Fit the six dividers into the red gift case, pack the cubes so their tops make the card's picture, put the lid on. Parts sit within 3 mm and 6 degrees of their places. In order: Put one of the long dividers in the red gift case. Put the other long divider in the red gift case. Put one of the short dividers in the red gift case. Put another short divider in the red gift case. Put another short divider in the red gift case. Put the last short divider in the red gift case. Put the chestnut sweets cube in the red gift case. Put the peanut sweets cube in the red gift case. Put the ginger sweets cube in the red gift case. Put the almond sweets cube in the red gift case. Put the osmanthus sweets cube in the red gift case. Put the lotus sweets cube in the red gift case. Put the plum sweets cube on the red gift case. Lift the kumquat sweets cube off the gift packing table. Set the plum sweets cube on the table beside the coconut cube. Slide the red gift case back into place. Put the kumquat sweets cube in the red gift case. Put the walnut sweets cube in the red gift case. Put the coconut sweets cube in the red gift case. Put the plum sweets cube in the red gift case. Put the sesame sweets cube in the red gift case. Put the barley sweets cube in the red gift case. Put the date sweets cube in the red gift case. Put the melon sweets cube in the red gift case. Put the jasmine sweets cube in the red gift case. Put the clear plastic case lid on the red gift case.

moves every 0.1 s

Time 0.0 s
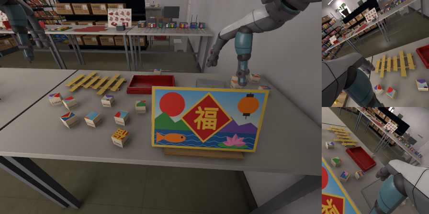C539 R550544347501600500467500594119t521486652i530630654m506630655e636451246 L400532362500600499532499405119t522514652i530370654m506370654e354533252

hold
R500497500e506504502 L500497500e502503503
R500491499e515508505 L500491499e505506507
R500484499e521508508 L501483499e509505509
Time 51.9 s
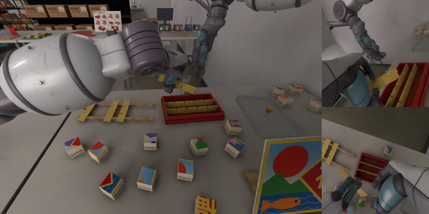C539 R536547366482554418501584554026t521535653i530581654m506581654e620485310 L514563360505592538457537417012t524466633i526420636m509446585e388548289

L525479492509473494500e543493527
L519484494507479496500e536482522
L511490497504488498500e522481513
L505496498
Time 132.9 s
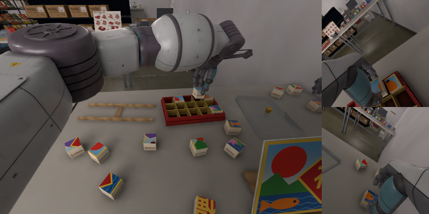C539 R687585373498600499491500600052t522522654i530594655m505594654e672559240 L547586386490599488514489402039t521472653i530412655m505412655e455524309

R501513501500501499500 L500500500
R500506501
hold
hold
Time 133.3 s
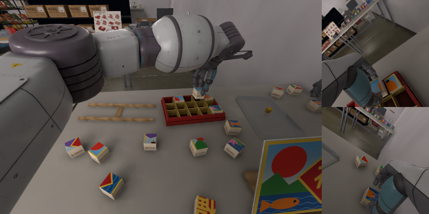C539 R688590373499600499493500600052t522522654i530594655m505594654e673560240 L548586386490599489514490401039t521472653i530412655m505412655e455524309

hold
hold
hold
R500501502500499499500 L501501500
R500503503 L501503499500501500500
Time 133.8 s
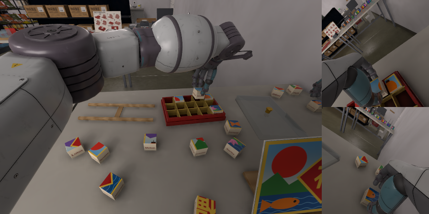C539 R688590373499600500493500600052t522522654i530594655m505594654e673560240 L548586386490599489514490401039t521472653i530412655m505412655e455525309

R500505502 L501504499
R500505501 L500505500
R500505500 L501503502
R500505500 L502502503
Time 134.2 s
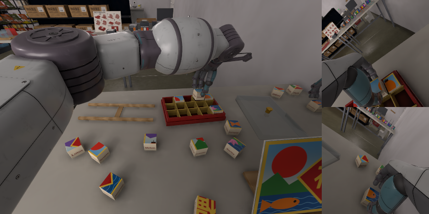C539 R688592374500600499492501600052t522522654i530594655m505594654e673560240 L548588386490599489513490401039t521472653i530412655m505412655e456526309

R500505500 L502502502
R500505500 L500504500501500499500
R500504500 L498505498503500497500
R500504500 L496506496505500496500e480510500
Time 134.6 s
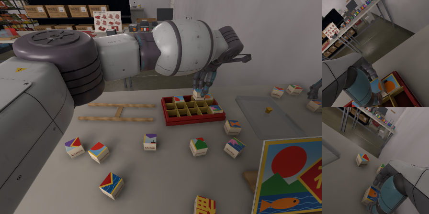C539 R688594374500600499492500600052t522522654i530594655m505594654e672560240 L548589387491599490513492401039t521472653i530412654m505412655e454527309

R499504500 L497505495506500495500e478514500
R500505500 L497505496507500495500e479516500
R500504500 L498504497506500496500e482513499
hold
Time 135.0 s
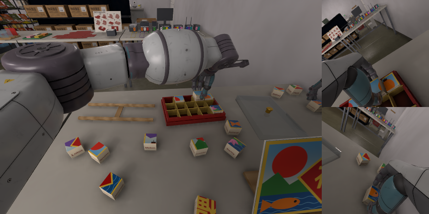C539 R688595374500600499492501600052t522522654i530594655m505594654e673560240 L547591385497600500512500401039t521472653i530412654m505412655e447532309

L500501499501500499500
hold
hold
R500501500t500503500i500498500 L500502500t501492499i500505499m500504499
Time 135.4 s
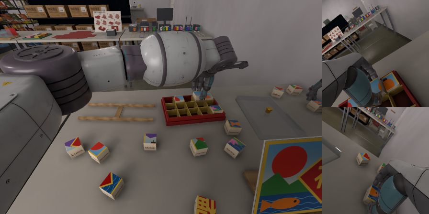C539 R688595374500600499492501600052t522522654i530594655m505594654e673560240 L547591385498600501512501401039t521472653i530412654m505412655e446533309

Rt500506500i500494500m500496501 L500505500t500497500i500502500m500502500
Rt500507500 L500506500t499500500i500499500m500499500
Ri500494500m500495500 L500506500t500500499
R500500500t499500500i500497500m500494500 Lt500500499i500499500m500499500
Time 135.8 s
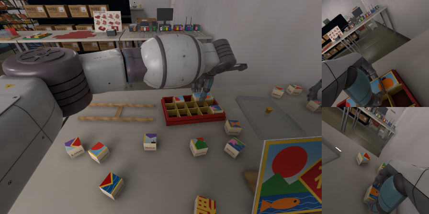C539 R688596374500600499492501600042t522527654i530589655m505590655e673560240 L547594385498600500512501401042t520473653i530411655m505411655e446534309

Ri500499500m500494500 Lt500501500i500499500m500499500
Rt500504499i500497499m500500499 Lt500502500i500498500m500498500
R500498500t501510498i500495499m500500499 L500498500t500505501i500495500m500495500
R500488500t501513498i500493499m500499499 L499488500i500496500
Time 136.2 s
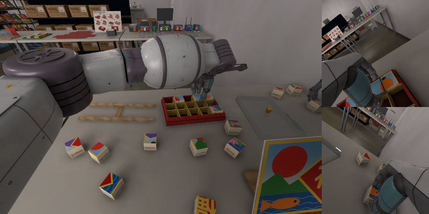C539 R688596374500600499492501600041t522527653i530588655m505589655e673560240 L547594385498600500512501401047t520476653i530408655m505408655e446534309

R499474500t501512498i500492499m500497499e500495502 L496476499500502500500t501503500
R491460499i500491498m501496499e501490503 L482471490500511500500
R481453497 L464475480499522500500t501500500
R461459496 L448486472499530499500e419498483
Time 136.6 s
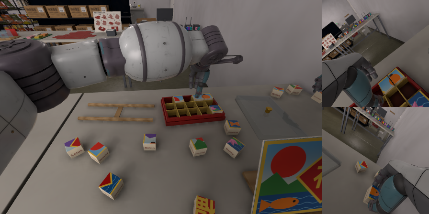C539 R685583373500600500492500600040t522528653i530587655m506588655e672558241 L540584382498600501498501400053t521479653i530406655m505405655e434530308

R444469495499499499500 L441494469499534499500m501500500e411506475
R435479494498499498500 L440500467499535499500e413512469
R434481493 L441501466499536499500e421514465
R434482493499499499500 L441500466498536499500e427514461
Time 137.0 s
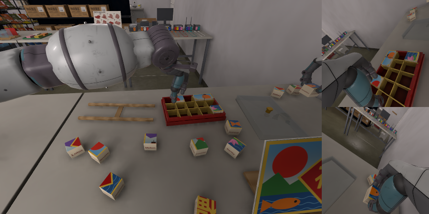C539 R658571371502600499492502600040t522528653i530587655m506588655e673557241 L515583367499600501446500416052t521478653i530406655m506405655e401533296

R434481493499499499500 L440500466498536500500e437516461
R434482493498499499500 L440501467498536500500e443518460
R434482494 L440501467498536499500e451520461
R434482494498499500500 L440500468498536499500e460521464
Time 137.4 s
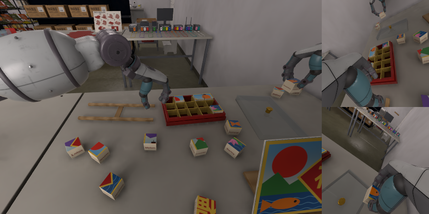C539 R632563368505600497491503600040t522528653i530587655m506588655e673553246 L491583354499600501413500451052t521478653i530406655m506405655e377539281

R433482494 L441500467498536500500e467521467
R432486494498499499500 L441500467499536500500e473517471
R432492493 L441501467498536500500e477515473
R432500494498499499500 L441501467498536500500e481512476
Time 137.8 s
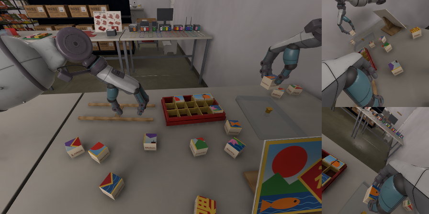C539 R605558365507600495490505599040t522528653i530587655m506588655e671545257 L468582341500600501400500499052t521478653i530406655m506405655e364547267

R433507494 L441501467498537501500e485508480
R433515494499500499500 L441501467498537501500e486505481
R434517494499500499500 L441500467498536501500e488502483
R433518494498499499500 L441500467498536501500e488500483
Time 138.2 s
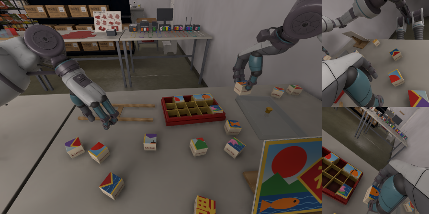C539 R578564363509599494490507599040t522528653i530587655m506588655e666536271 L444582327501600500412501547052t521478653i530406655m506405655e358550258

R433517494 L442502467499535501500e489498484
R433518494499499499500 L448507471499532502500e489498483
R434518494499499499500 L458514476499527502500e490490485
R434518494499499499500 L475520485498517502500e494492491
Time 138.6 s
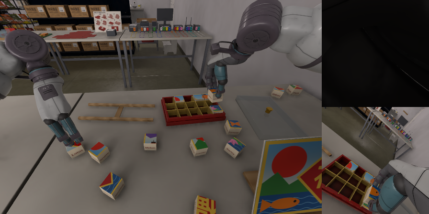C539 R551571361511599492489509599040t522528653i530587655m506588655e655524290 L425586317501600500438500579052t521478653i530406655m506405655e353548251

R435518495 L489521494e497500495
R437518495499499499500t502511498m499497499 L498515499e500504500
R443519495
R462521496 L500500500500500500500
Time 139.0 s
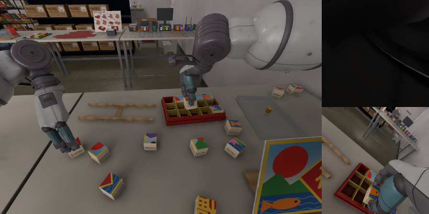C539 R527578359513599491489510599040t522528653i530587655m505588654e638515309 L423590316500600499440501580052t521478653i530406655m506405655e352548249

R482521498
R497515499
hold
hold
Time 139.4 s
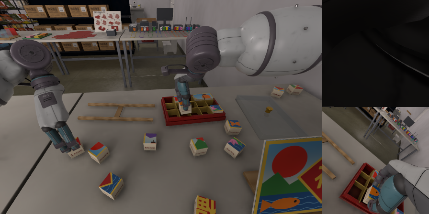C539 R524583359512599492489510599040t522528653i530587655m505588654e633515313 L423590316500600499440501580052t521478653i530406655m506405655e352548249

L500501500
hold
R500501500499500500500 L500501499
R500502500 L501503498
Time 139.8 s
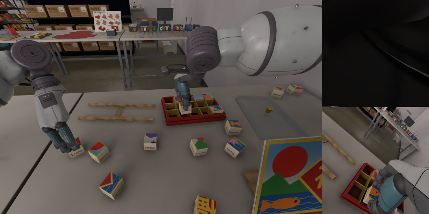C539 R524583359512599491489510599040t522528653i530587655m505588654e633515313 L423590316500600499440501580052t521478653i530406655m506405655e352548249

R499504500 L500505498
R499504500 L500506499
R499504501 L500505500
R498503502 L500505500
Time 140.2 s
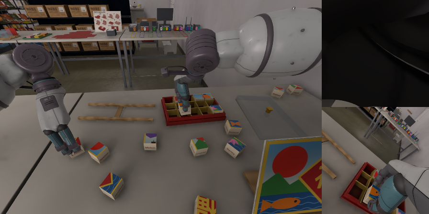C539 R524585359512599491489511599040t522528653i530587655m505588654e633515313 L424593315500600499440501580052t521478653i530406655m506405655e352549249

R498503502500500501500 L500505500
R499503500 L500505500
R501504499501500503500 L500505500
R503505498503500504500 L500504500
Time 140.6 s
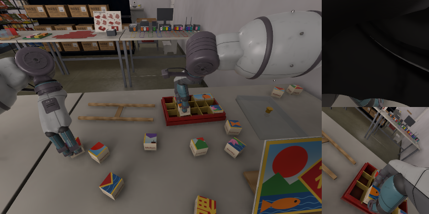C539 R524586359510599492488509599040t522528653i530587655m505588654e634516313 L424595315500600499440501580052t521478653i530406655m506405655e352550249

R505505497505500506500 L500504500
R505505496505500507500 L500504500
R504505496505500507500 L500505500
R502503498504500505500
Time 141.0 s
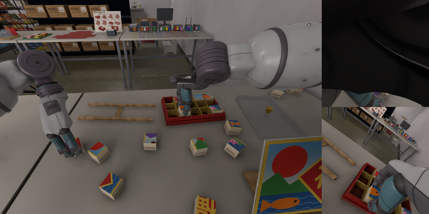C539 R525589358501600499488501599040t522528653i530587655m505588654e640520308 L423596315500600499440501580052t521478653i530406655m506405655e352551249

Re506508496
R500500500
hold
hold
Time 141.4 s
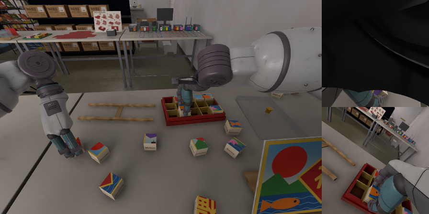C539 R525589358500600500488500599040t522528653i530587655m505588654e641523307 L423597315500600499440501580052t521478653i530406655m506405655e352552249

R500503500t500508499i500495499m500498500 L500501500t500497500i500503500m500503500
R500506500t500502500i500499500m500499500 Lt500495500i500505500m500506500
R500508500t500499500i500501500m500501500 L500501500t500495500i500505500
R500507500 Lt500495500i500505500m500506500
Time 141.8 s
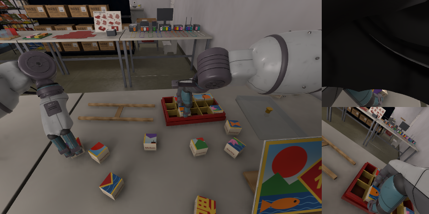C539 R525591358500600500488500599042t522526654i530589655m505589655e641523307 L423597315500600499440501580043t522474653i530411655m506411655e352552249

Rt500499500i500501500m500501500 Lt500496500i500505500m500506500
Ri500501500m500501500 Lt500500499i500501500m500501500
R500500500t500496500i500504500m500504500 Lt500495499i500502499m500501499
R500498500t500495500i500505500m500505500 L500499500t500490498i500504499m500502498
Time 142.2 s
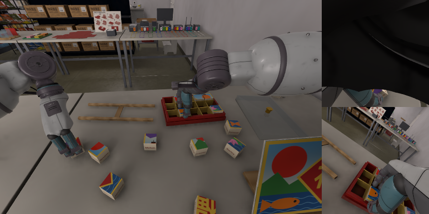C539 R525592358500600500488500599048t522524654i530591655m505592655e641523308 L423597315500600499440501580041t522474653i530412654m506412655e352552249

R500488500t500496500 L500489500t501488498i500506498m500503498
R504476501t500499500 L501477500501499500500t501490498i500506499
R520472506m501500500 L507463502501496500500t501490498i500507499m500504499e501482505
R539475513500501500500 L515459506500491501500e502479507
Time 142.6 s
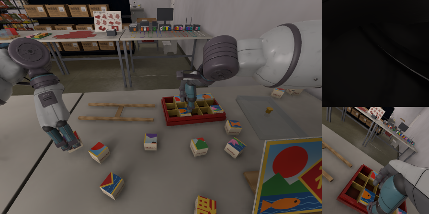C539 R530583360500600500488500599052t522522654i530594655m506594655e644521305 L425587316500600500437500578039t522472653i530412654m506412654e352548249

R555485518500502500500 L532468514501482501500e507484514
R563495521500503500500 L547484522501473501500e509493516
R565501522500503500500 L554496526502468500500e510497516
R565500522500503500500 L555499526502467500500e511497517
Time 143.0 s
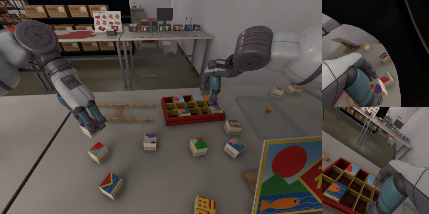C539 R554581368500600500491500600052t522522654i530594655m506594655e657529288 L443581324497600501413497550039t522473653i530413655m506413654e355544255

R565499521500502500500 L555500525503467500500e510496515
R566500521500503499500 L556500525503466500500e511495516
R566500522 L556500526503466500500e513491518
R565501521500503500500 L557500526503466499500e515488520
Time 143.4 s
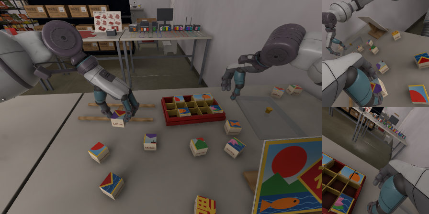C539 R581581376500600499494501600052t522522654i530594655m506594655e665536273 L465580335494600501400494505039t522473653i530413655m506413654e361540263

R565500521501503500500 L557501526503467499500e519485523
R565500521501503500500 L557500526504467500500e523481526
R565500521501503499500 L556500526503467501500e529478530
R566501521500503499500 L556501527503466501500e535476533
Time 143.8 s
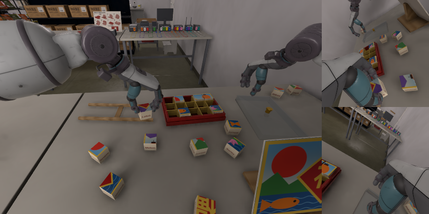C539 R607581384500600499498501600052t522522654i530594655m506594655e669542263 L488581345491600500409492460039t522473653i530413655m506413654e371533275

R565500522500503499500 L557500527502466501500e541474535
R565500522 L557500527502467501500e549475537
R565500521501502500500 L557500527501467501500e557477538
R565499521501503500500 L556500527501466502500e563480537
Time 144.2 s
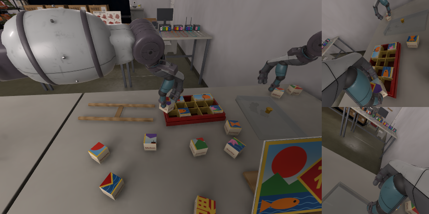C539 R630581392499600499501501600052t522522654i530594655m506594655e670543260 L507581354490599497432491427039t522473653i530413655m506413654e390523289

R565500521501503499500 L556501527501466502500e569482535
R565500522501503499500 L557500527502467502500e575484532
R565500522501503499500 L556500528502467503500e581485528
R565499522501503499500 L556501527501467503500e583501525
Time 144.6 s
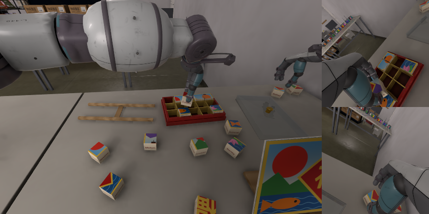C539 R660581401499600499505501600052t522522654i530594655m506594655e669542263 L532580366489599491479489403039t522473653i530413655m506413654e420516302

R565499521500503499500 L554502527501468503500e585513521
R563501521500503499500 L549506523501471502500e579512514
R555507519 L532512516502480502500e555508507
R545513515501502499500 L514517507502490501500
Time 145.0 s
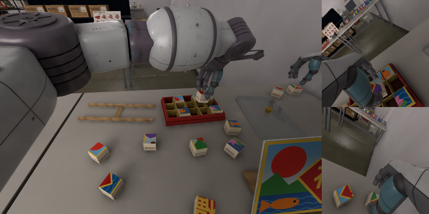C539 R684583409498600499508502600052t522522654i530594655m506594655e665537271 L549583374490599488513489401039t522472653i530413655m506413654e449520308

R526518509 L502514502
R509519504
R500514501
hold
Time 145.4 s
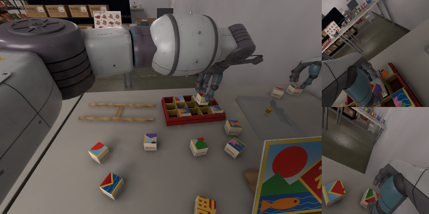C539 R689589411499600499509501600052t522522654i530594655m506594655e664536275 L549586374490599489514490401039t522473653i530413655m506413654e451522309

hold
hold
hold
hold
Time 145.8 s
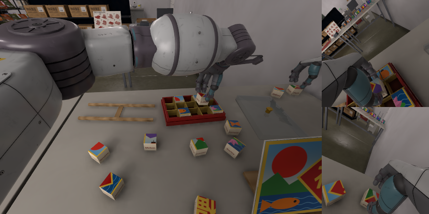C539 R689589411499600499509501600052t522522654i530594655m506594655e665536275 L549586374490599489514491401039t522473653i530413655m506413654e451522309

R500501500
R500502500 L500502500499501500500
R500504500 L500503500
R500505500 L500504501499501499500
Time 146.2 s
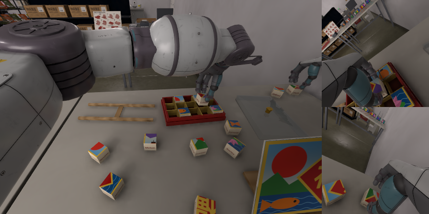C539 R689590411499600500509501600052t522522654i530594655m506594655e665536275 L549587374490599488513490401039t522473653i530413655m506413654e451523309

R500505500 L500504501
R500505500 L501504502
R500505500 L502502502
R500506500 L502503501501500500500
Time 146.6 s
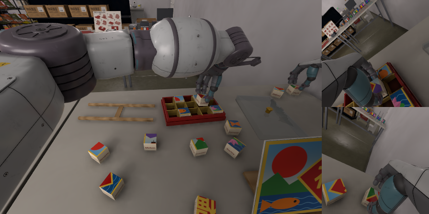C539 R689592411499600499509501600052t522522654i530594655m506594655e665537275 L550588375491599488513489401039t522473653i530413655m506413654e451524309

R500506500 L500504500502500499500e496510501
R500505500 L498505498504500498500e490514501
R500504500 L496505497505500496500e485517501
R500504500 L496505496506501495500e482513500
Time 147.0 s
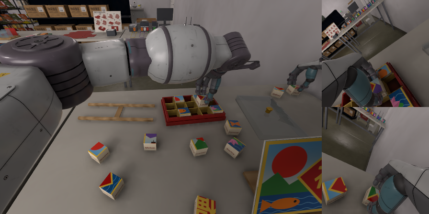C539 R689594411499600500509501600052t522522654i530594655m506594655e665537275 L550590374494600493512493401039t522473653i530413655m506413654e448528309

R500505500 L496505496507500495500e481511499
R500504500 L498504496506500496500e486507499
L499502498e492503499
Le498501500
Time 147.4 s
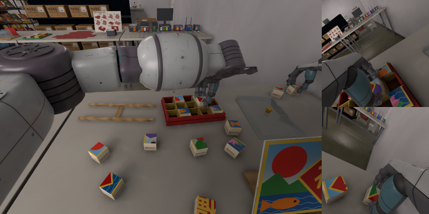C539 R689596411499600499509501600052t522522654i530594655m506594655e665537275 L549591374499600500512500401039t522473653i530413655m506413654e442532309

hold
hold
hold
Rt500504500i500496500m500497500 Lt500494499i500504499m500502499
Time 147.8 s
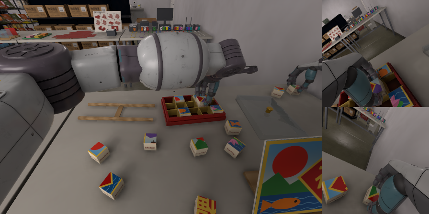C539 R689595411499600500509501600052t522522654i530594655m506594655e665537275 L549591373499600500512500401039t522473653i530413655m506413654e442532309

R500501500t500506500i500494500m500495500 L500499500t500499500i500501500m500501500
Ri500494500m500495500 Lt500501500i500499500m500499500
R500501500t499505500i500494500m500495500
Rt499500500i500499500m500495500 Lt500501500i500499500m500499500
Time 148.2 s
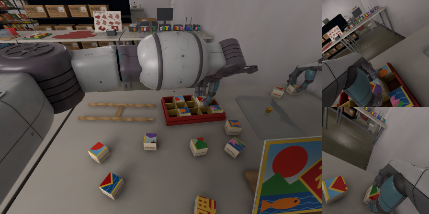C539 R689596411499600499509501600042t521526654i530588655m506588655e665537275 L549591373499600500512500401043t521475653i530411655m506411654e442531309

Rt500501500i500498500m500499500 Li500499500m500498500
Rt500506499i500496499m500499499 Lt500504500i500496500m500496500
R500498500t501511498i500493499m500499499 L500498500i500495500m500495500
R500488500t501513497i500492498m500497499 L500490499t500502500
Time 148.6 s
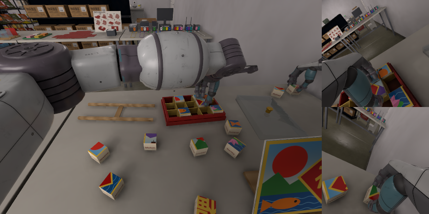C539 R689595411499600499509501600040t521527654i530587655m506588655e665537275 L549590373499600500512500401050t521478653i530407655m506407654e442531309

R498475500 L502481497500501500500
R491461497500498499500i499491498m500495499 L511478484500503500500e503486499
R479457494500494499500 L522482468500506500500e506486499
R461468489500488499500 L531490455500508500500e510491500
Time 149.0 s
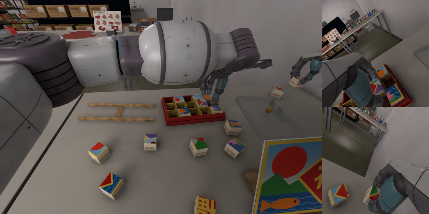C539 R685583410500600500505500600040t521528653i530587655m506587655e665536273 L553584367499600500508500400051t521478653i530406655m506406655e443527309

R445486485500483499500 L535497451500509500500e514496501
R435498484500480498500 L536501451499509500500e519500502
R432501484499479498500 L535501453499509500500e519498501
R432501483499479499500 L529508459499507500500
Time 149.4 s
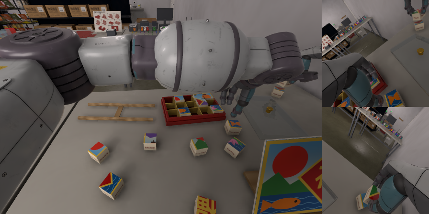C539 R658579403504600501477500597039t521527653i529587655m506587655e668540267 L568583345499600500494500400051t521478653i530406655m506406655e450526309

R431499483499479499500 L521514469500505500500
R432501482499479499500 L511521483499503500500
R432502483499478499500 L504520495
R432502483499478500500 L500513501
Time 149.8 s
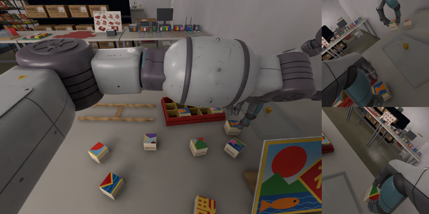C539 R631579396507600502449502586039t521527653i529587655m506587655e668541266 L572591339499600500490500400051t521478653i530406655m506406655e454530310

R431501483499479499500 L500505500
R432500482499479499500
R432500482500479499500
R432501483499479499500
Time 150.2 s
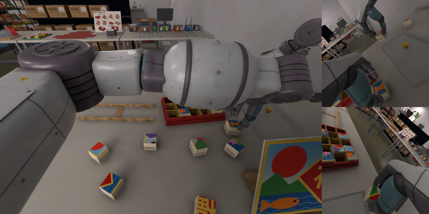C539 R604579389509599505427503568039t521527653i529587655m506587655e667538270 L572591339499600500490499400051t521478653i530406655m506406655e454531310

R432502483499479499500
R431501483499479499500e490486524
R432501482499479499500e488487526 Le499498500
R432501482499479499500e485487530
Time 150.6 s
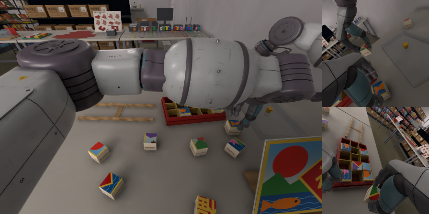C539 R577578382510599507411506544039t521527653i529587655m506587655e663533278 L572590339499600499490499400051t521478653i530406655m506406655e454530310

R432501482499479499500e481485532
R431501482499479499500e478485535
R432501483499479499500e475484536
R432501483500479499500
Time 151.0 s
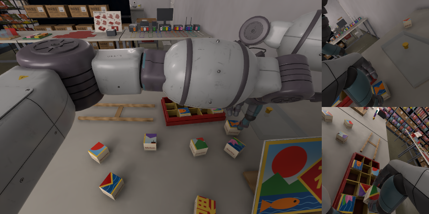C539 R550579376511599509402509516039t521527653i529587655m506587655e654527292 L572591339499600499490499400051t521478653i530406655m506406655e454530310

R433501483500479499500
R435501483500480499500
R441503484499482499500
R461511489499488499500
